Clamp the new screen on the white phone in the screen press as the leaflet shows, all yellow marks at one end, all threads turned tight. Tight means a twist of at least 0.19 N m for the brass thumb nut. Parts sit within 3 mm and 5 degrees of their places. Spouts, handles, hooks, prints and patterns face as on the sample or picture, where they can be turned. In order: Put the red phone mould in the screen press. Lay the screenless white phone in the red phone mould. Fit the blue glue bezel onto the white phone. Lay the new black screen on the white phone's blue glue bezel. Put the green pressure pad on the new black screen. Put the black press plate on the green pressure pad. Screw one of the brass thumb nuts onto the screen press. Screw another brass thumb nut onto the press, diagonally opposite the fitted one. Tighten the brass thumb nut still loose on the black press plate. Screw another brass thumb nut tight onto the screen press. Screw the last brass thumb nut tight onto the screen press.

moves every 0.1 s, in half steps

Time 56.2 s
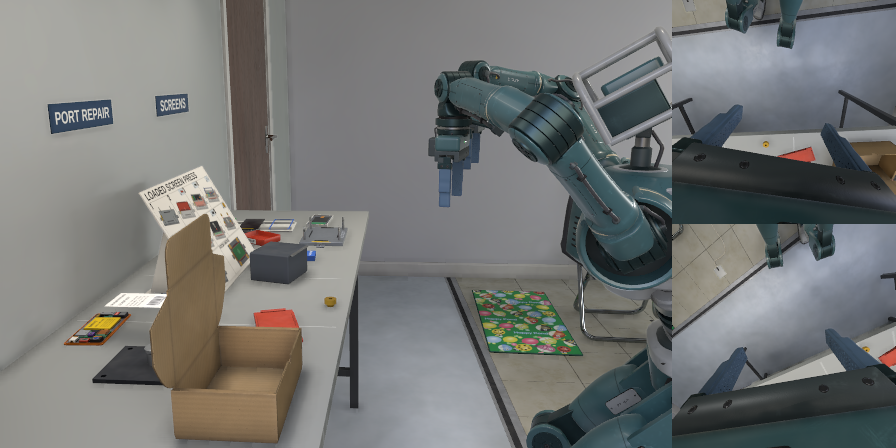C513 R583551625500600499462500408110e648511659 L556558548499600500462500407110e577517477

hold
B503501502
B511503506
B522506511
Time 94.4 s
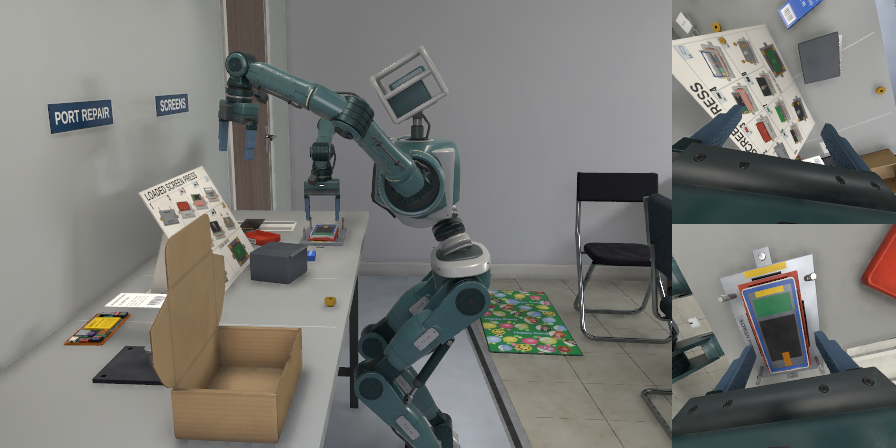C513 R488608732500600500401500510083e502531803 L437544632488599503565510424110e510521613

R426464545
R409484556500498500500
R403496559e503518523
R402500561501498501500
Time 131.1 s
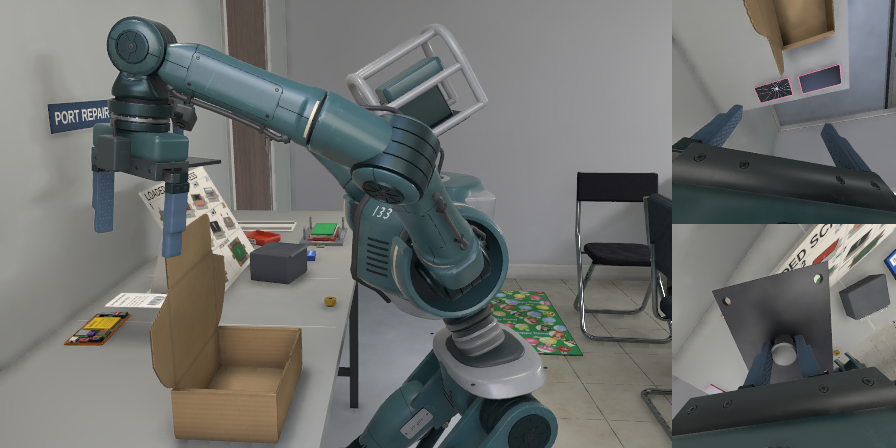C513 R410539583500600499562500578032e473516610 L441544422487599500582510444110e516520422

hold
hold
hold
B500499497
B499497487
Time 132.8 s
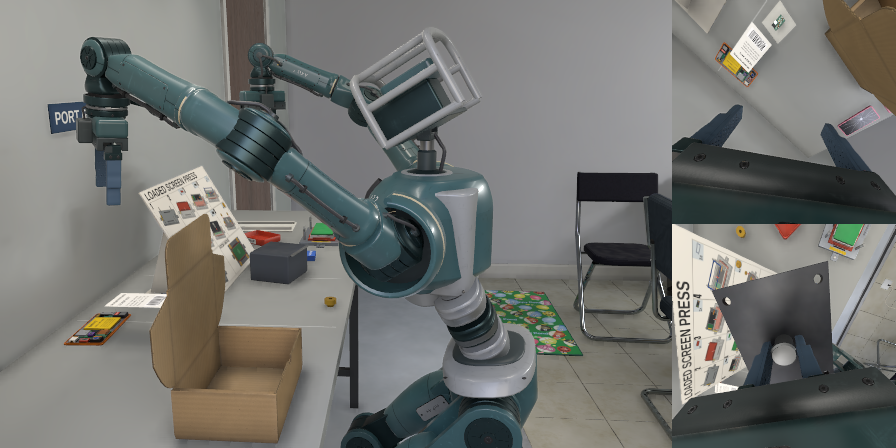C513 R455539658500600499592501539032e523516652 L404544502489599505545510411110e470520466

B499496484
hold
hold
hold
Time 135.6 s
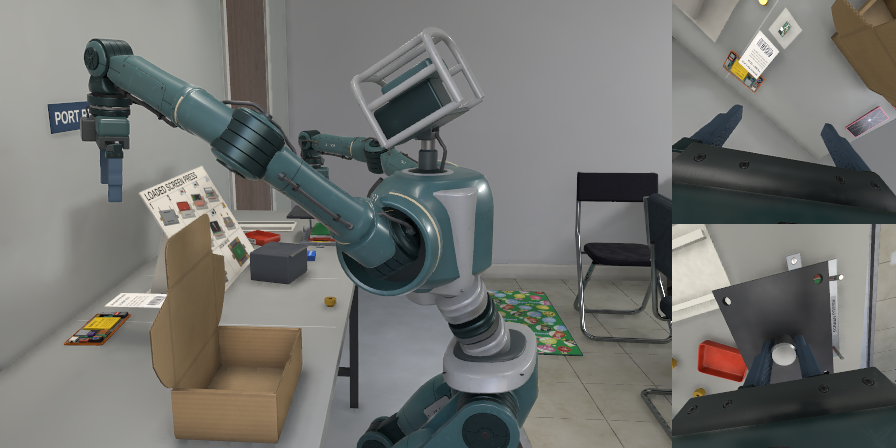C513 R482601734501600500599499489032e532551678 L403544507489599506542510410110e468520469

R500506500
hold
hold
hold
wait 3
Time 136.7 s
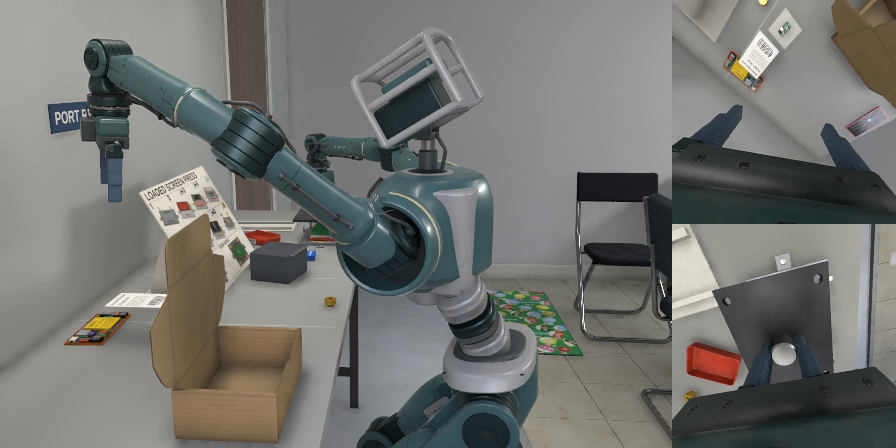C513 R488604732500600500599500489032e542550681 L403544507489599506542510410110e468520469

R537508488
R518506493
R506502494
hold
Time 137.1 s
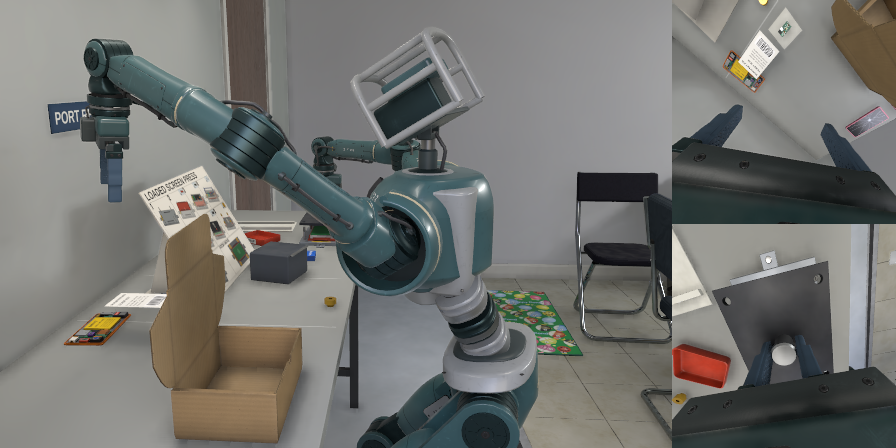C513 R492605731500600500599500489032e551552683 L403544507489599506542510410110e468520469

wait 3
R500496500
R500498500
R501500501
R501502501
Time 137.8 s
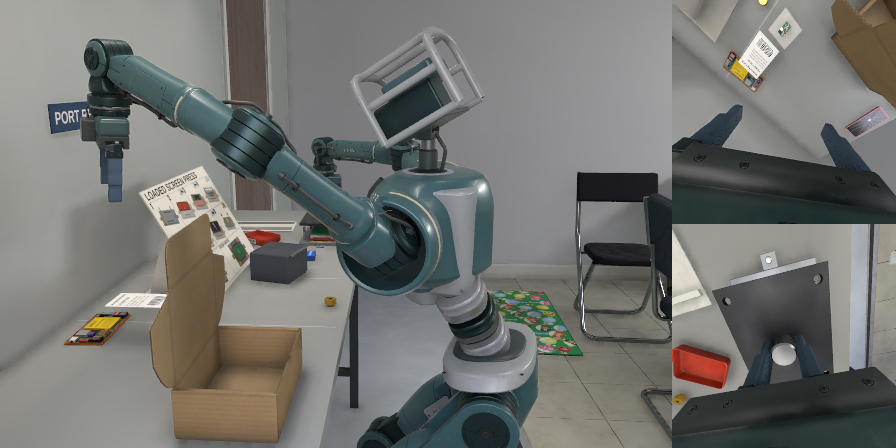C513 R492606731500600500599500489032e551552683 L403544507489599506542510410110e468520469

R500504500
R500506497
R501506499
R500504500
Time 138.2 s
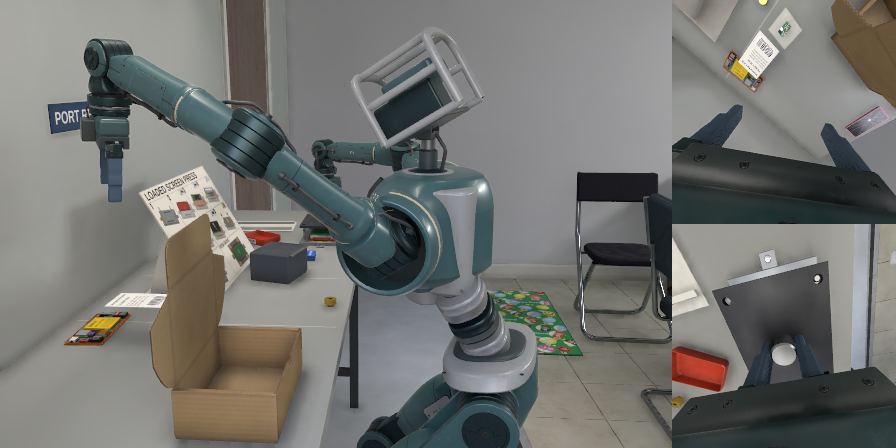C513 R492608731500600500599500489032e551553684 L403544507489599506542510410110e468520469

R500504500
R499504499
R501504499
R501504499
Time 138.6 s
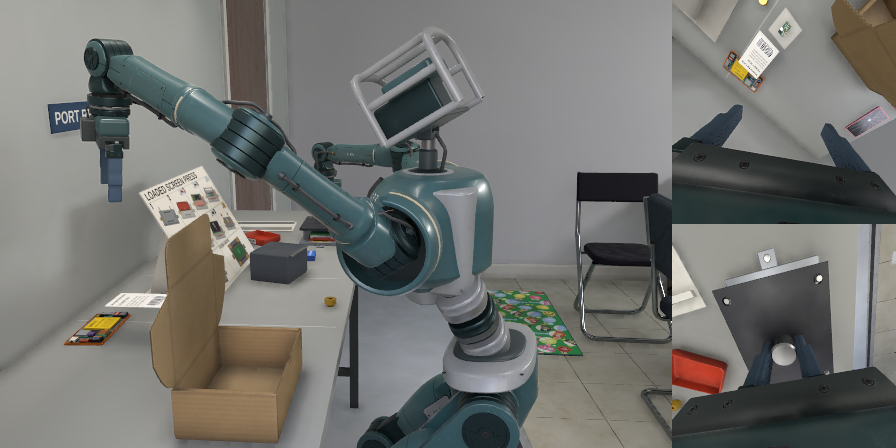C513 R492610731500600500599500489032e551554684 L403544507489599506542510410110e468520469

R501504499
R499504499
R500504500
R500504500
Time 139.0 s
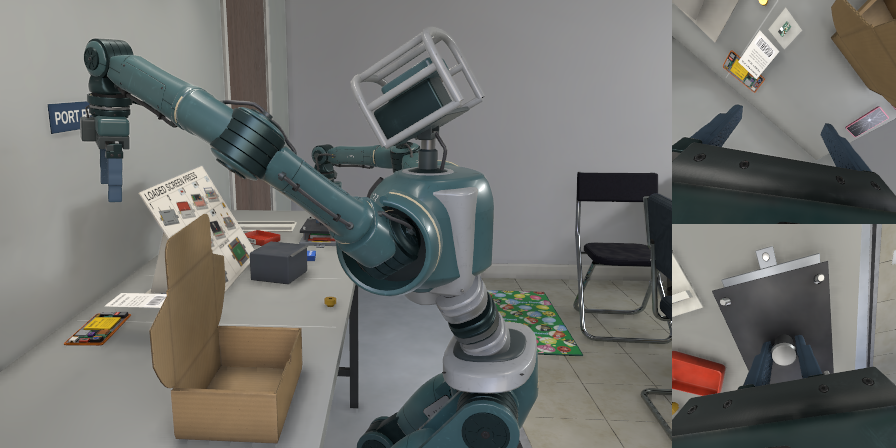C513 R492612731500600500599500489032e551555684 L403544507489599506542510410110e468520469

R500504500
hold
hold
R500496500500500500500
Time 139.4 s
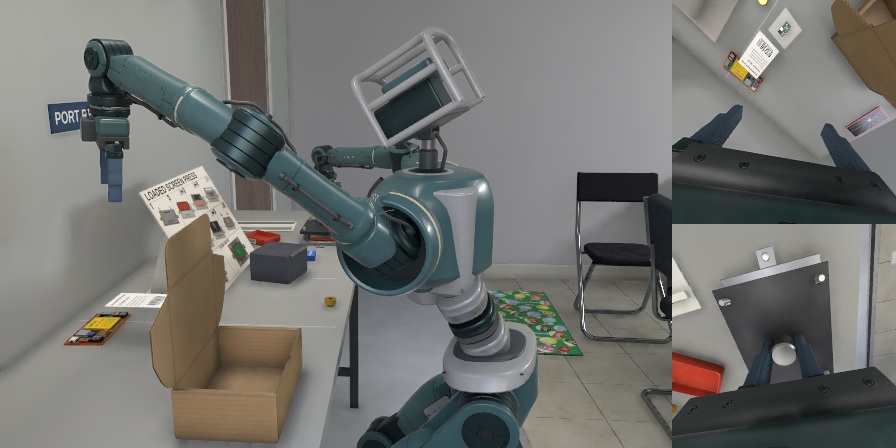C513 R492612731500600500599500489032e550555684 L403544506489599506542510410110e468520469

hold
hold
hold
R500496500500500500500
hold
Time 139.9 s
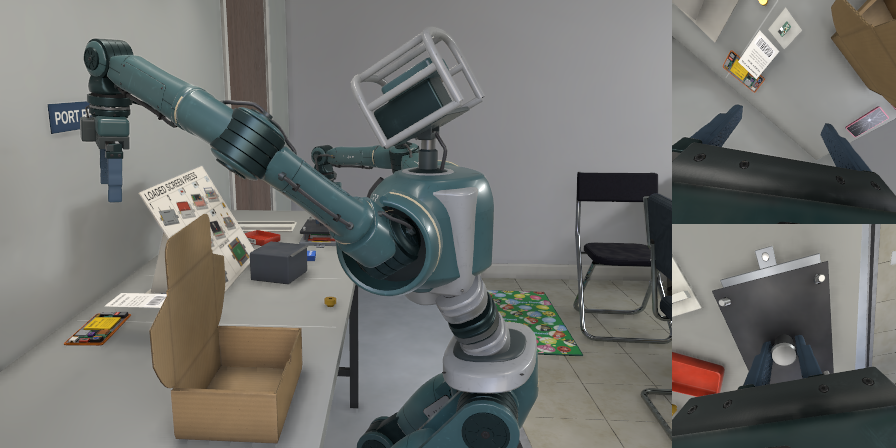C513 R492612731501600500599499489032e550555684 L403544507489599506542510410110e468520469

hold
hold
R500496500500500500520
R500500500
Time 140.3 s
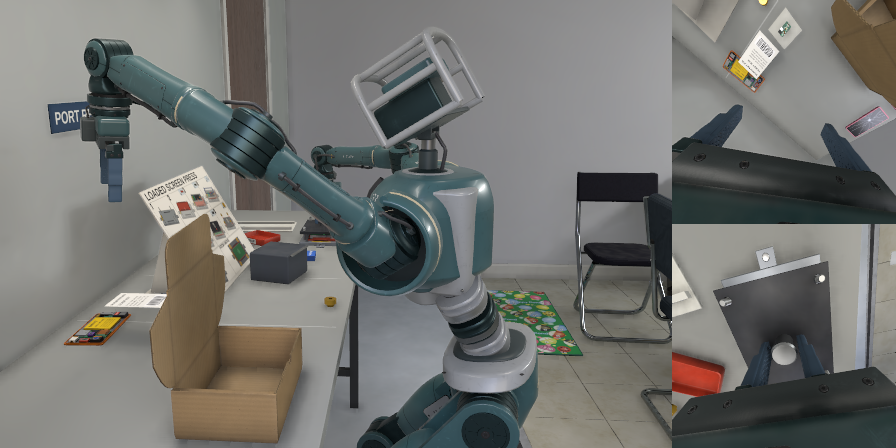C513 R492612731501600500599499489040e550555684 L403544506489599506542510410110e468520469

hold
R501502499
hold
hold
hold
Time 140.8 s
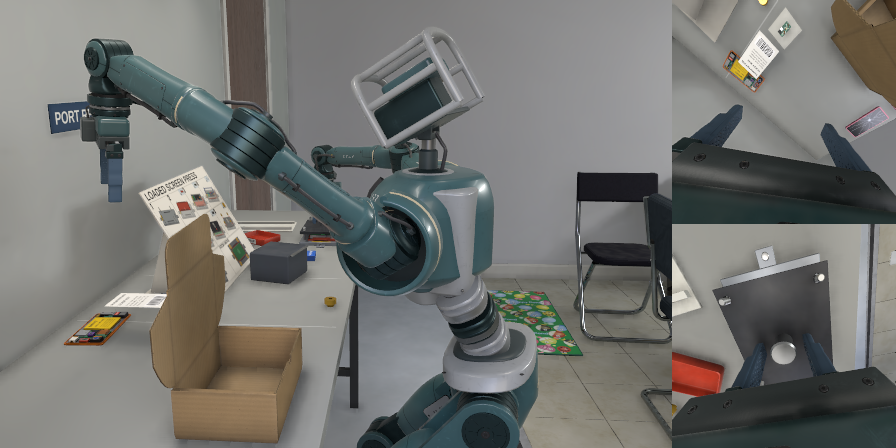C513 R492612731501600500599499489052e550555684 L403544506489599506542510410110e468520469

hold
hold
R499502501501500501500
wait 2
R500496500
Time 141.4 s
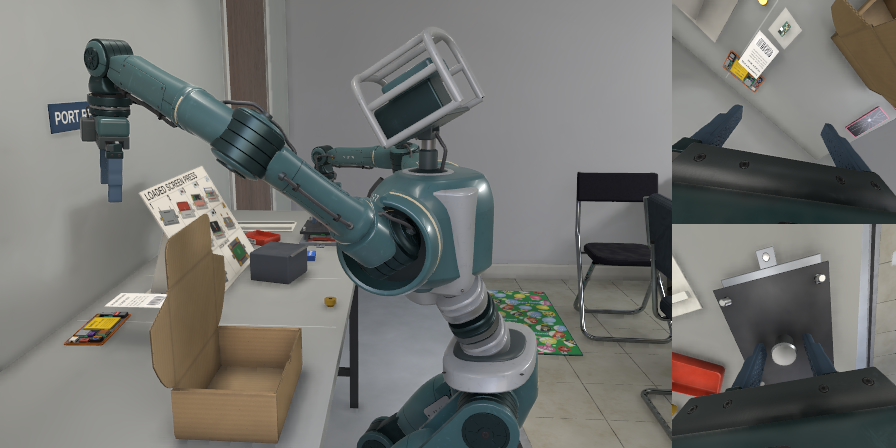C513 R492612731500600500599500489052e551555684 L403544506489599506542510410110e468520469

R500486500
R500472500500498500488
R501442496500490500500
R503416486500480500500
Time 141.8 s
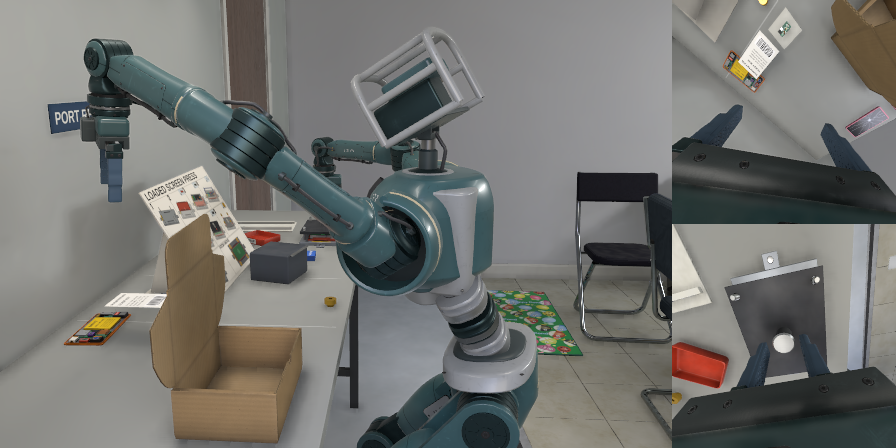C513 R492603730500600500600500494040e551553684 L403544507489599506542510410110e468520469

R502414452500460500500
R502432418500442500500
R506462394501428499500
R506488383501420499500
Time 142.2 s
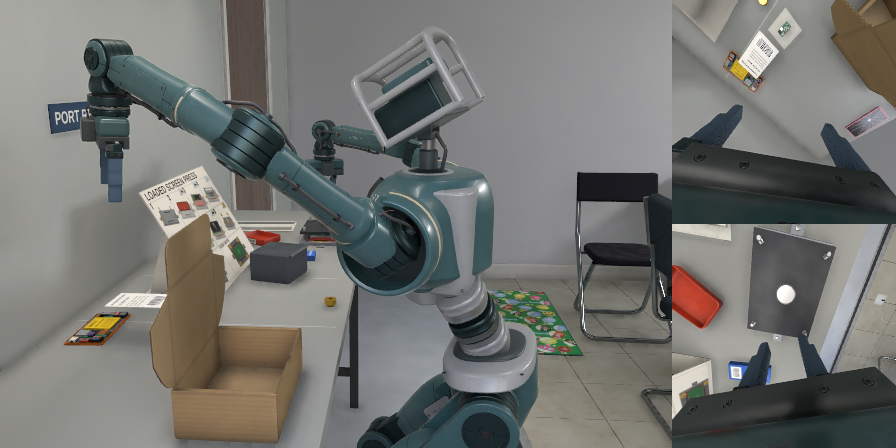C513 R493591713500600501593500538040e559549684 L403544506489599506542510410110e468520469

R504502378500414500500
R503508383499414499500e530510501
R504510387499412499500e520504500
R504512390499412499500e513498498
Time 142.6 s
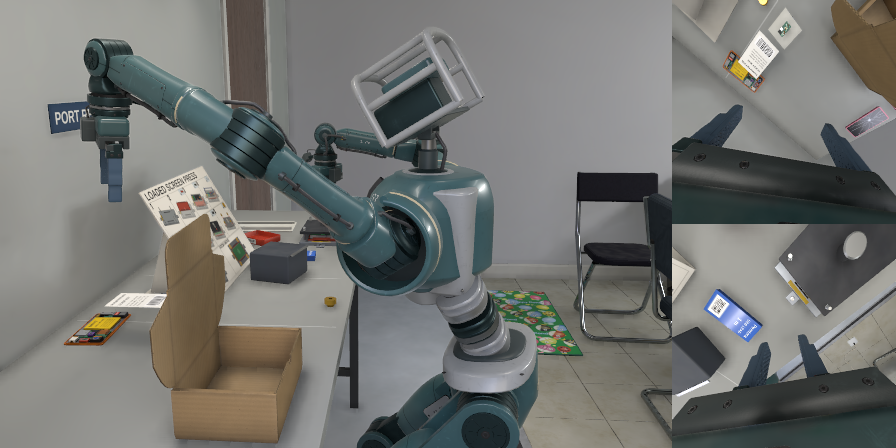C513 R493593688499600501552499585040e567552684 L403544506489599506542510410110e468520469

R503510391499410499500e503502500
R503510394499412499500e494498500
R503510397499412499500e489496500
R504510398499412499500e487488499
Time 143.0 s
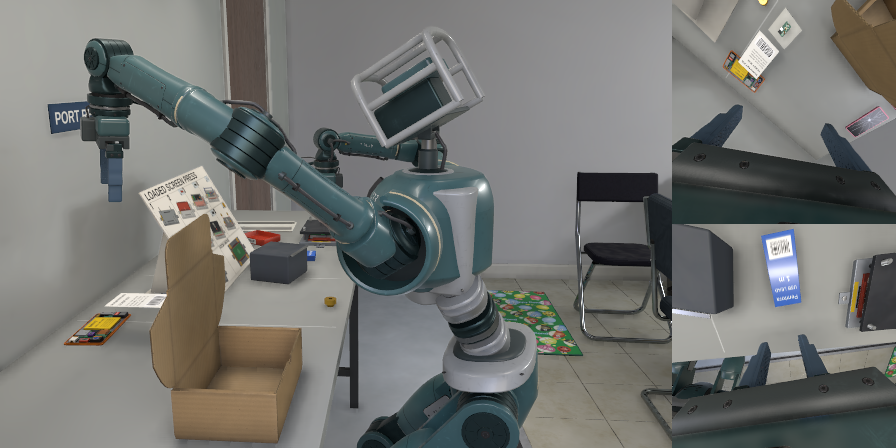C513 R494594666500600501490499599040e566551684 L403544506489599506542510410110e468520469

R503510400499412499500
R502508401499412499500
R503508400500412500500
R503510400500414500500
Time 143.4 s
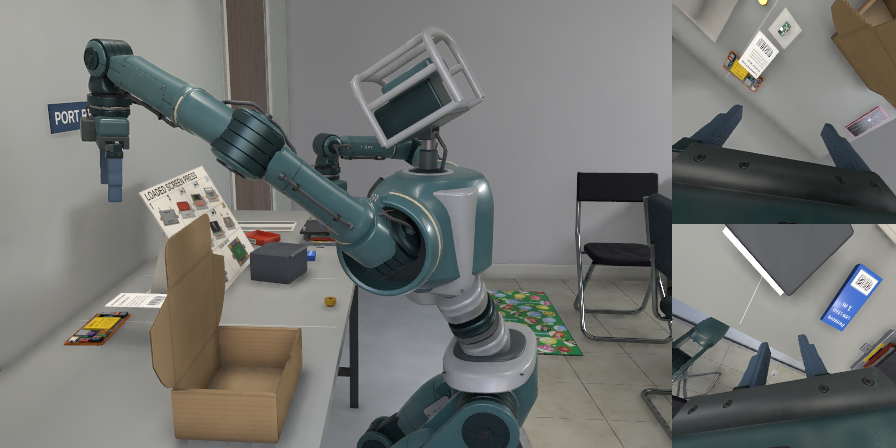C513 R494596648500600501438499579040e560548683 L403544506489599506542510410110e468520469

R503510400499412499500e448470488
R503508397499412499500
R503508394500414500500
R503510391500414500500
